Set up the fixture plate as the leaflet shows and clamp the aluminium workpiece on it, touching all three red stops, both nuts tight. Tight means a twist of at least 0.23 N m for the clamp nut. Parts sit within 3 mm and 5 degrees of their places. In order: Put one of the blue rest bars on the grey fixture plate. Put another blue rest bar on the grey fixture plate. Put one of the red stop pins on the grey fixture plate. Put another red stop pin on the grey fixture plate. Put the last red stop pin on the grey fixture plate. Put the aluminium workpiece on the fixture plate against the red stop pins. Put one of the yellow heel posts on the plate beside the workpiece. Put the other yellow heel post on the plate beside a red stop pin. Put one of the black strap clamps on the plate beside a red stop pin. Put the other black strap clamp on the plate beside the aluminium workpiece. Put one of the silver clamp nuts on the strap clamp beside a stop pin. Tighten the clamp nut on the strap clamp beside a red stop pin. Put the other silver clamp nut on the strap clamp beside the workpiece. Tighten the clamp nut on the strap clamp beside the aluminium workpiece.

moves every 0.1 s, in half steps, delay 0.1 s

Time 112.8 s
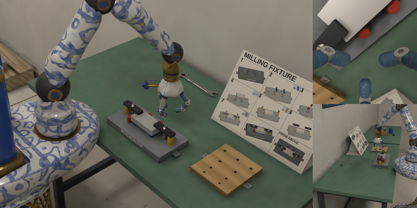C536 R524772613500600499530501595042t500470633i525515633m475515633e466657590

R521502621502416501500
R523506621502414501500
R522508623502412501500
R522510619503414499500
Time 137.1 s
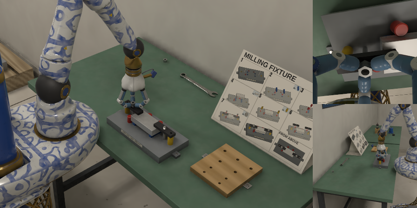C536 R488779619500600500539500408021t500481631i516509632m484509631e444650599

R500498500502386501500t500499500
R501498498500388500500i501501501m499501501
R500500500500388500500t500500501
R500500500500388500500t500499501m499500501
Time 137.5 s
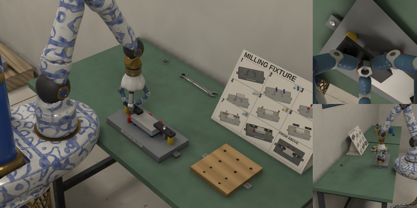C536 R488779619500600500591500458023t500480632i517510632m483510632e446650596

R502500501500388500500
R500500500502386501500
R500500500502388501500i501500500
R501498498500388500500
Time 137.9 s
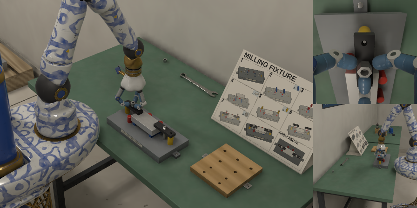C536 R488779619500600500587500550024t500480632i517510632m483510632e448650593

R500498500500388500500
R500500500500386500500
R500500500500388500500
R500500500500388500500
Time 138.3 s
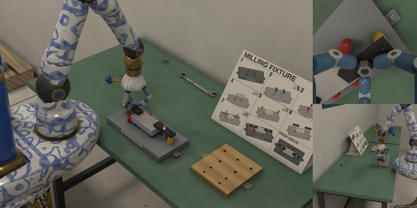C536 R488779619500600500529500596024t500480633i518510632m483510632e450650590

R500500500500388500500
R500500500500388500500
R500500500500388500500
R500500500500388500500
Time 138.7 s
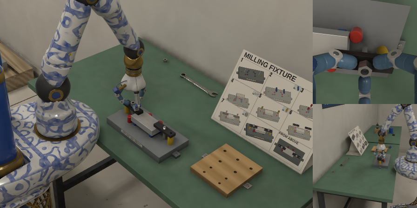C536 R488779619500600500438500579024t500480633i518510632m483510632e453650587

R500498500500386500500
R500498500500388500500
R500500500502390501500
R500500500502396501500
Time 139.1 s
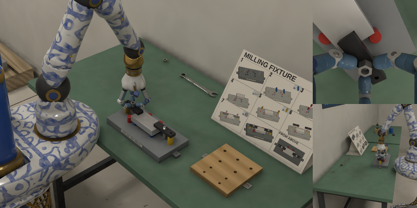C536 R488779619499600500400499506024t500480633i518510632m483510632e455651584

R498500499500434500500
hold
R500500500
hold
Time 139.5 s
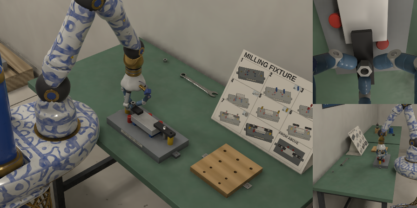C536 R488779619500600500401500487024t500480633i518510632m483510632e456651582

Rt500503500i498499500m502499500
Rt500505500i496498500m504498500
R500500500501502498500t500505500
Rt500504500i496498500m504498500
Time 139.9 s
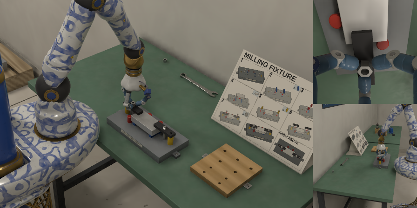C536 R488779619500600500401500488016t500484633i515509632m486508632e456651582

R500500500500510500500t500501499i498499499m502499499
R500500500500550500500t500503498i495497497m505497497
R500500500500594500500t500504496i493496495m507496495
R500500500500614500500t500505497
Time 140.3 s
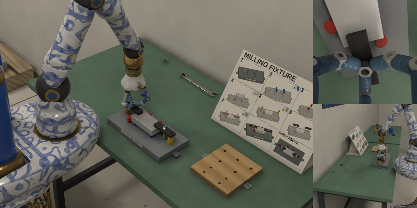C536 R488779619500600500403500525013t500485632i513507632m488507632e455650584

R500500500500616500500i493497495m507496495
R500498500500618500500
R500498500500618500500
R500498500499618502500m506496495
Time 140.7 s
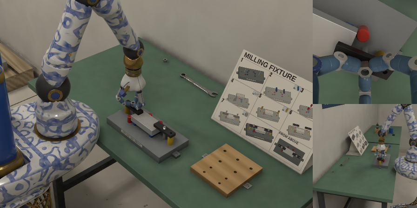C536 R488779619501600500458500591013t500486631i513507631m488507631e452650588

R500498500499618502500
R500498500500616500500
R500498500500616500500
R500498500500618500500
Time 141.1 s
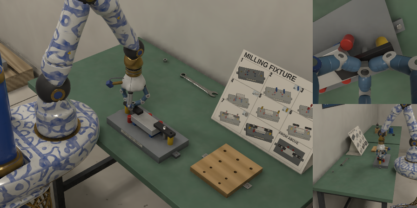C536 R488779619500600500553500585012t500486632i513507631m488507631e450650591

R500498500500620500500
R500498500500618500500
R500498500500618500500
R500498500500618500500
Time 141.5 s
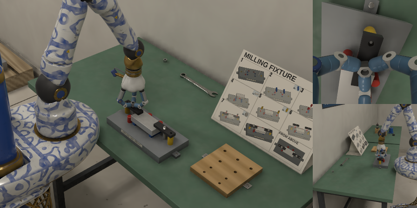C536 R488779619500600500597500522012t500486632i513507631m488507631e448650594

R500498500500618500500
R500500500500618500500
R500500500500618500500
R500498500500618500500
